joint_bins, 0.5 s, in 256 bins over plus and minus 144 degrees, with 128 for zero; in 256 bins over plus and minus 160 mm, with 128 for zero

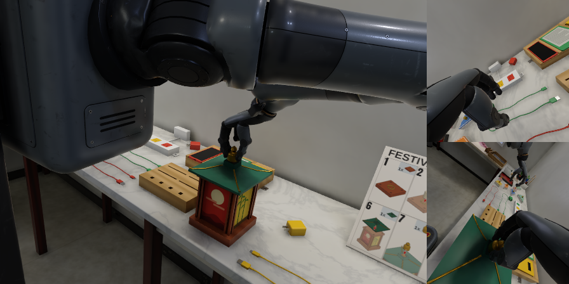R joints 55 79 -70 131 90 -41 -18, 451 -114 225, -1 -1 -100, 23 97 -1, 18, tips 15 28 123, 25 63 124, 6 63 124, -13 41 57. L joints 31 97 -60 119 46 -34 60, 538 380 208, -1 0 -100, -100 0 1, 42, tips 16 -17 124, 26 -76 124, 6 -76 124, -13 -40 67. Torso joints 773. Base. Camera -208 -432 537, 81 47 -36, 53 -84 10

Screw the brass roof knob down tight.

107 120 139 136 78 107 191 10 128 128 128 128 128 128 128 128 128 128 128 128 128 128 128 128 128 128 128 112 128 128 128 128 128 128 128 128 128 128 128 128 126 128 128 128
